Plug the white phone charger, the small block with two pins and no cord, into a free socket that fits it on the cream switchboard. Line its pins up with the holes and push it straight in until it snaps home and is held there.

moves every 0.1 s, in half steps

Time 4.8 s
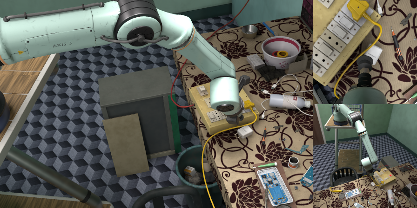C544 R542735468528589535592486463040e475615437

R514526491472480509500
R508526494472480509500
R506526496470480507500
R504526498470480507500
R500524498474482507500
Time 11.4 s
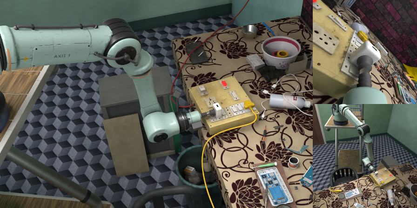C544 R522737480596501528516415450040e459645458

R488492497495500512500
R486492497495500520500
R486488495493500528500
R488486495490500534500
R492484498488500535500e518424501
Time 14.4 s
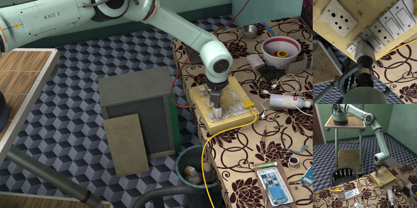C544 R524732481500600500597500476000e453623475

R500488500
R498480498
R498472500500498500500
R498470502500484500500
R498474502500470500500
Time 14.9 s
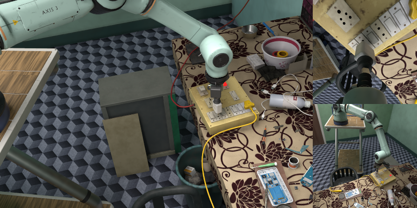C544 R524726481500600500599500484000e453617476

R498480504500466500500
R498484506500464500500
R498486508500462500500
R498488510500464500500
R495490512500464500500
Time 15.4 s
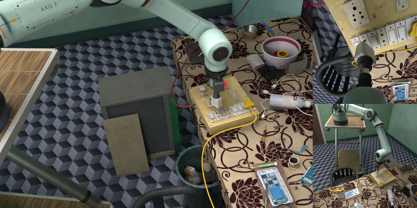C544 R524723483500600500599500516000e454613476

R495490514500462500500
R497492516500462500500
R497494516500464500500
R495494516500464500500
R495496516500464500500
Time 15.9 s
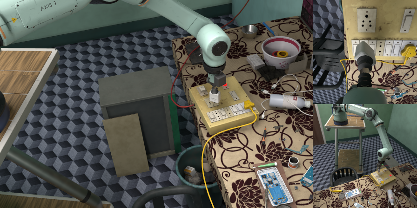C544 R523721488500600500585500553000e453611477

R495498516500464500500
R495498516500464498500
R495500516502464498500
R495502514500462500500
R497502512500462500500
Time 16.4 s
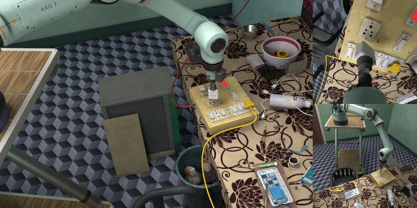C544 R522722493501600500561500580000e453611477

R495504512500464500500
R498504510500464500500
R498506510500464500500
R498506506500468500500
R498506504500472500500
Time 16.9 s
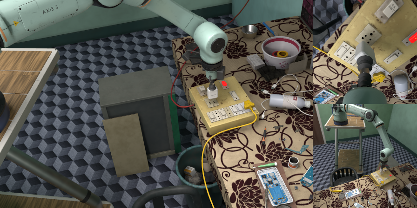C544 R522724495500600500534500594000e454613476

R498504504500480500500
R498502502500490500500
R498500500500496500500
hold
hold
R498502498
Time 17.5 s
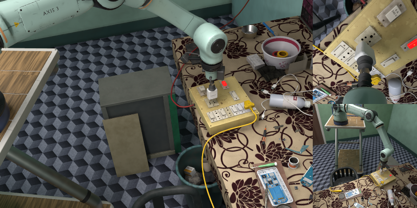C544 R522725495500600500524500597000e454614476

R498508498500498500500
R498510498
R500510500
R500508500
R498506500
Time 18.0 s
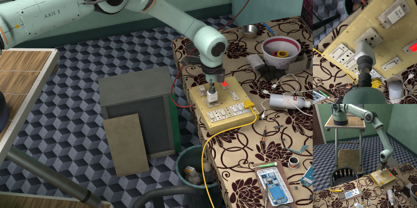C544 R522728495500600500523500597000e454617475

R498504500
R498504500
hold
hold
R498506498
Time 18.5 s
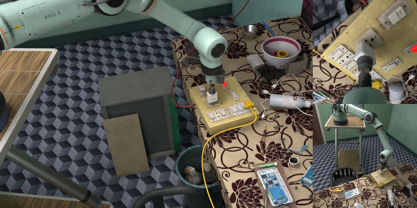C544 R522729495500600500523500597000e454618475

R498512498
R498518500
R498526500
R498532498
R496534498
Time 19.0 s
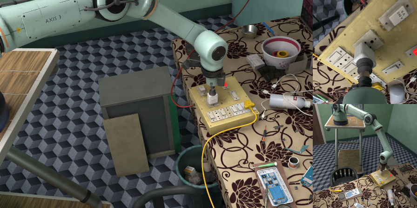C544 R522732495500600500524500597000e454622474

R496536498
R496538498
R492542496
R492540496
R492540496
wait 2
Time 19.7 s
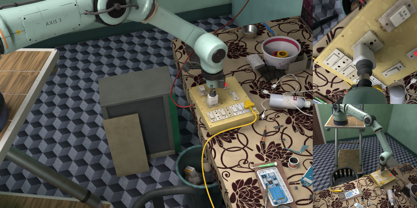C544 R522734496501600501524499597000e454624474

R492540496500500502530
hold
hold
hold
hold
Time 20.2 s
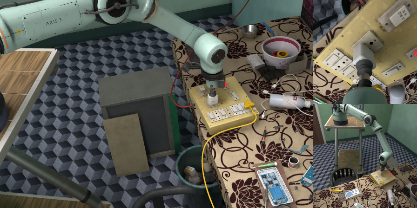C544 R522734496502600502524498597040e454624474

hold
R492534496
R492522496e494526502
R492500496500500500500e494496510
R490466496502498494500e495448514
R492440496507498486500
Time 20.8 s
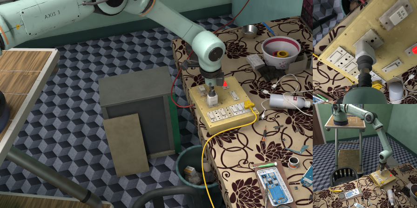C544 R521729495505600503523496597040e453618476

R492432498513500477500
R490436494517500471500
R486440491520500469500
R483446489520500469500
R479450487518500469500
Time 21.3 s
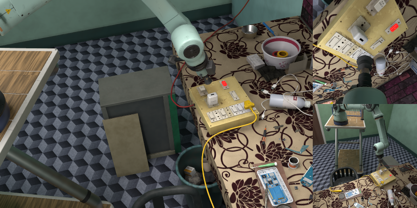C544 R518713493532593520519473594040e453591475

R477456485515500471500
R475464483515500473500
R475474485513500479500
R480484491509500486500
R488490495
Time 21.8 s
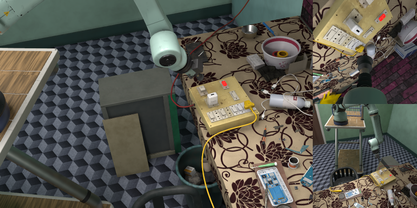C544 R512706490549582529512460591040e459578461

R494496498502500498500
hold
hold
hold
hold
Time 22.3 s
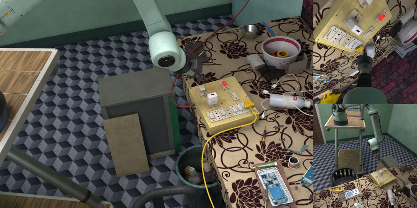C544 R512706489550581530512459591040e460578459

hold
hold
R498496500
hold
hold
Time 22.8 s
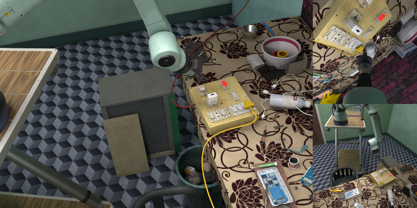C544 R512706489550582530512459591040e460578459

done
